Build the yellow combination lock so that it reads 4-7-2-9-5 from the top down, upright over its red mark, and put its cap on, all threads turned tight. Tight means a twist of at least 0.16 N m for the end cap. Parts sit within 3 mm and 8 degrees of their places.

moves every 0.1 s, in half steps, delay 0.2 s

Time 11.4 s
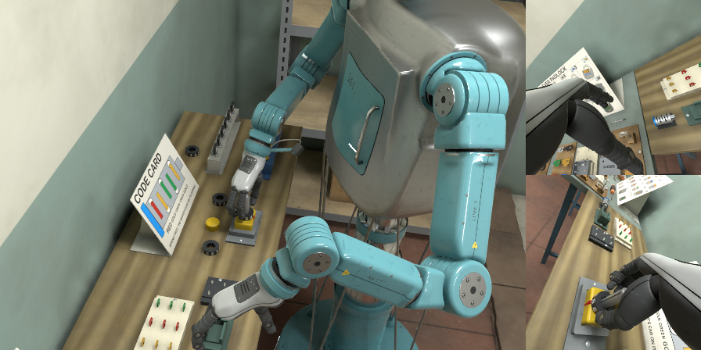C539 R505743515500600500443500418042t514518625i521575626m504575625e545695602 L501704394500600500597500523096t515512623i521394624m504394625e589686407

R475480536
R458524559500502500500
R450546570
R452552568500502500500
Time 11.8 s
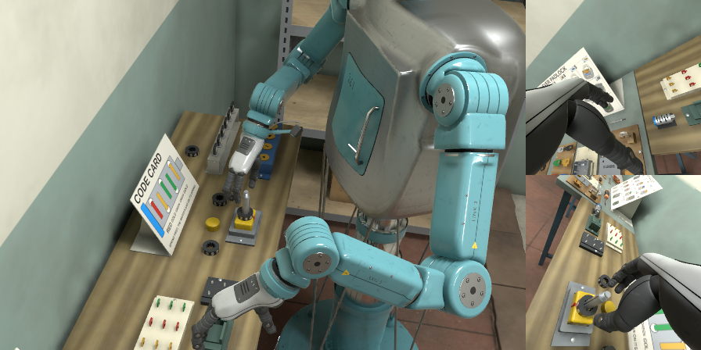C539 R502733518500600500443500418050t515514625i521579626m504579625e541692606 L501704394500600500597500523096t515512623i521394624m504394625e589686407

R455552563
R463550553
R473544537
R486534520500502500500
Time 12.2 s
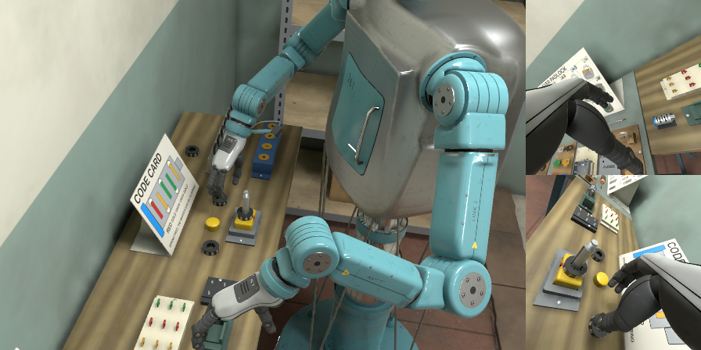C539 R492744533500600500442500419050t515514625i521579626m504579625e541686615 L501704394500600500597500523096t515512623i521394624m504394625e589686407

R495518507
hold
hold
hold
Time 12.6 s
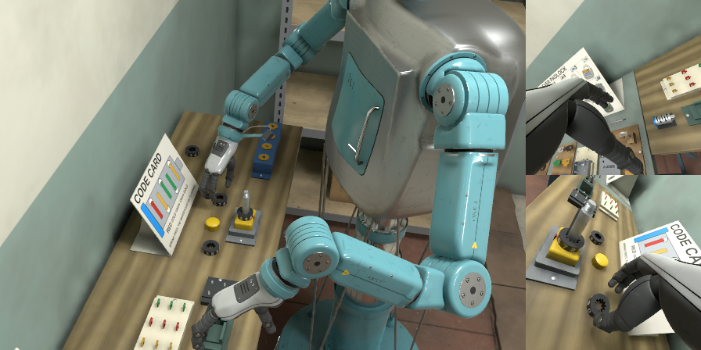C539 R488751538500600500441500419050t515514625i521579626m504579625e541685616 L501704394500600500597500523096t515512623i521394624m504394625e589686407

R500516500t500506500i500495500m500495500
R500530500
R500532500i500494500m500495500
R500524500t500505500i500494500m500495500
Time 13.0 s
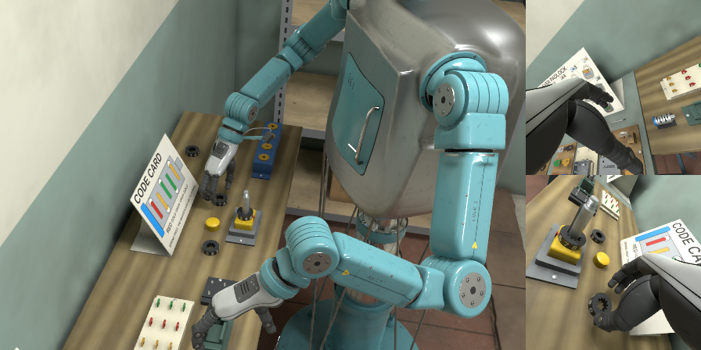C539 R488753538500600500441500419045t515517625i521577626m504577625e541686616 L501704394500600500597500523096t515512623i521394624m504394625e589686407

R500512500t500504500i500494500m500495500
Rt500504500i500497500m500495500
Rt500503499i500497499m500499499
Rt500509498i500494498m500498499
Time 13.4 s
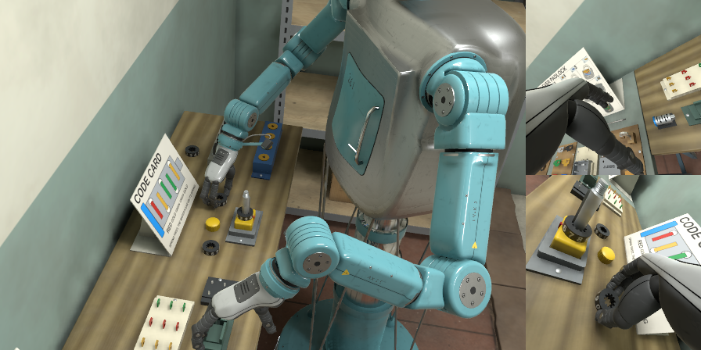C539 R488757538500600500441500419035t515520625i521571626m504571626e541687614 L501704394500600500597500523096t515512623i521394624m504394625e589686407

Rt501515497i499491498m500496499
Rt501517497i499490498m500495499
R500496500i499489498
R502476500t501516496m501494498
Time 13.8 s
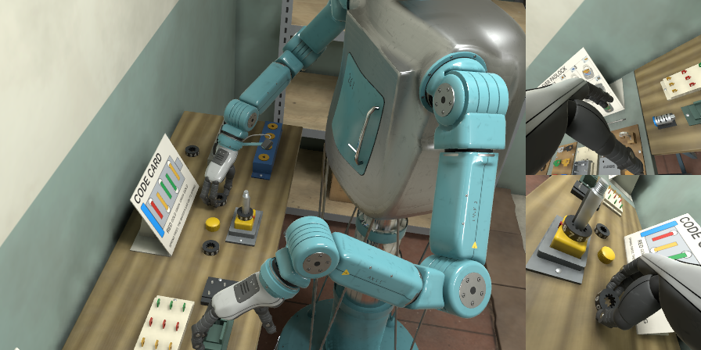C539 R488757538500600500441500419034t515522624i521570625m504571625e541687614 L501704394500600500597500523096t515512623i521394624m504394625e589686407

R502452498500498500500
R504428491
R509410484500498500500
R519406473500498500500
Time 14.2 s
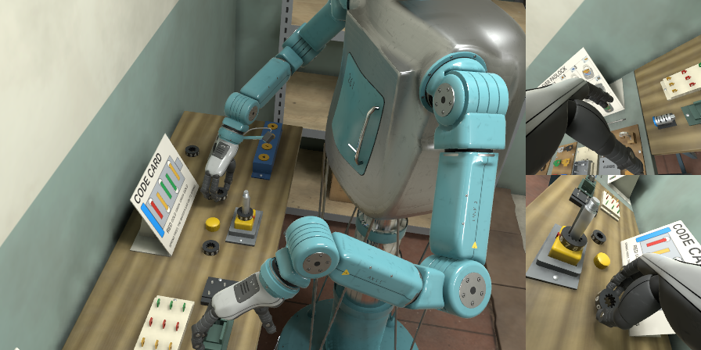C539 R488750538500600500441500419033t515522624i521570626m504570625e541686616 L501704394500600500597500523096t515512623i521394624m504394625e589686407

R527410463500496500500
R536420449
R543436437500498500500
R548460432500498500500
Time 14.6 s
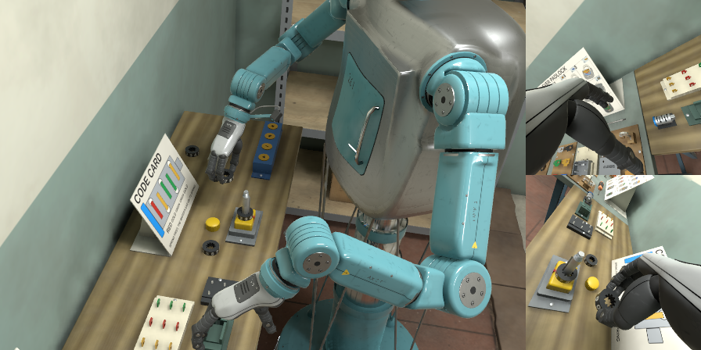C539 R493730531500600500443500418033t515522624i521570626m504570625e538683617 L501704394500600500597500523096t515512623i521394624m504394625e589686407

R547482434500496500500
R536504449
R522516471
R510514488500498498500
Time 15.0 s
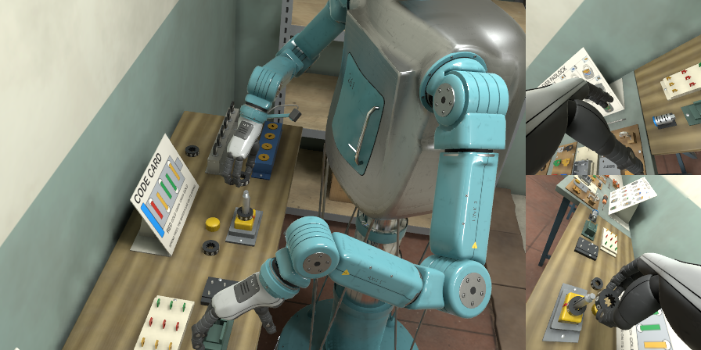C539 R503723517499600500445500417033t515522624i521570626m504570625e537689607 L501704394500600500597500523096t515512623i521394624m504394625e589686407

hold
hold
R500500500
hold
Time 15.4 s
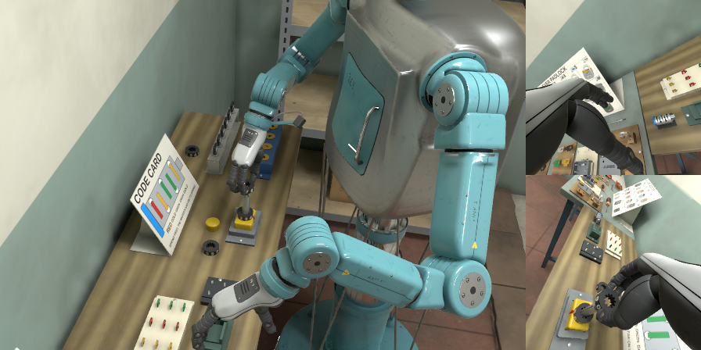C539 R504725515500600500446500416033t515522624i521570626m504570625e538691603 L501704394500600500597500523096t515512623i521394624m504394625e589686407

R500508500500502500500
R500516500500504500500
R500522500
R500526500
R500528500
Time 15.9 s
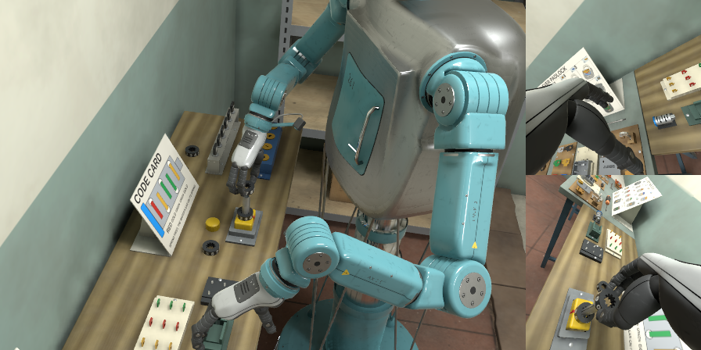C539 R504727515500600500444500417033t515522624i521570626m504570625e538692603 L501704394500600500597500523096t515512623i521394624m504394625e589686407

R502528500
R500534500t502516496
R500542500
R500544500
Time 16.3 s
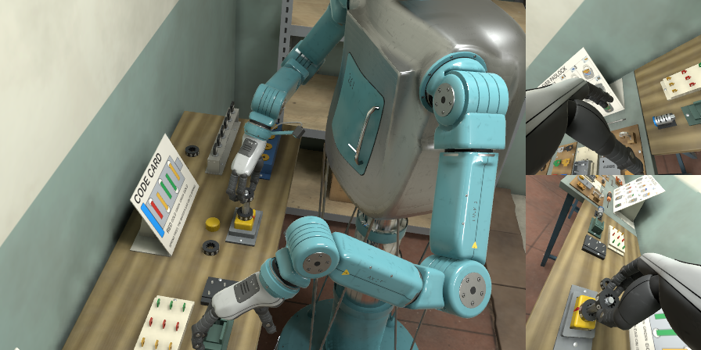C539 R505733515500600500444500417033t515522624i521570626m504570625e540693603 L501704394500600500597500523096t515512623i521394624m504394625e589686407

R500542500
R500530500
R500518500
hold
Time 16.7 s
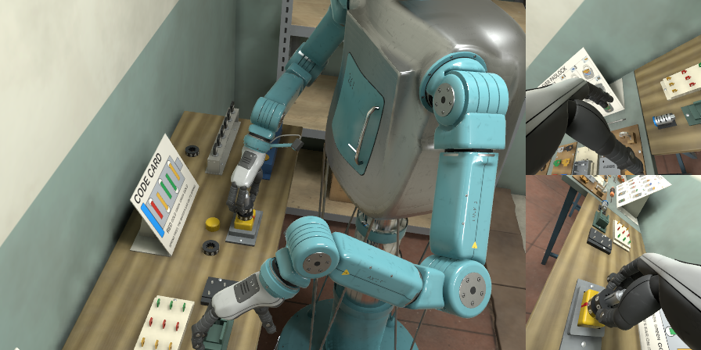C539 R504742515500600500444500417033t515522624i521570626m504570625e543694603 L501704394500600500597500523096t515512623i521394624m504394625e589686407

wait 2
Rt501512498i500492498m500496499
R500500500t500504500i500497500m500499500
R500498500t500499500i500501500m500501500
R500496500t500499500i500502500
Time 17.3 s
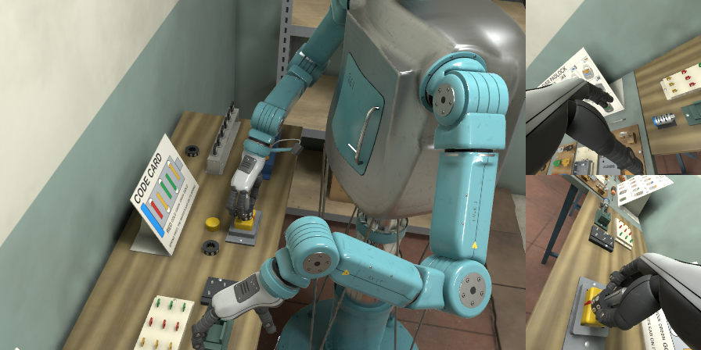C539 R504744515500600500444500417033t515521624i521570626m504570625e543694603 L501704394500600500597500523096t515512623i521394624m504394625e589686407

R500490500t500499500i500502500m500502500
R500480500500504500500t500498500i500502500m500503500
R500462500500516500500t500495500i500507500m500506500
R500444500500530500500t500494500i500507500m500506500
